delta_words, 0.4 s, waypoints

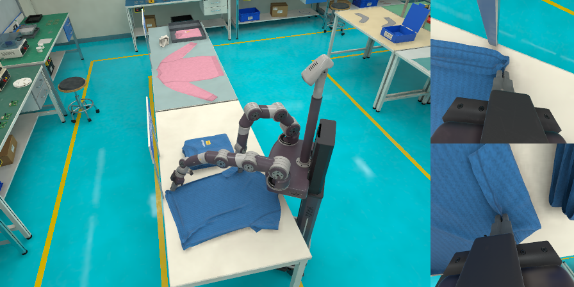R 103 1514 1438, -1 100 6, -24 -6 97, 4. L -344 1514 1293, -45 87 -18, -37 0 93, 3. Base. Camera 1536, -3 66 75, 100 4 0

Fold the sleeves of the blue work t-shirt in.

R right 4 up 40 near 15 tipnear 4 cw 2 tipright 2 open 1 L right 9 up 32 near 13 tipaway 3 tipleft 2 close 3 B500500500
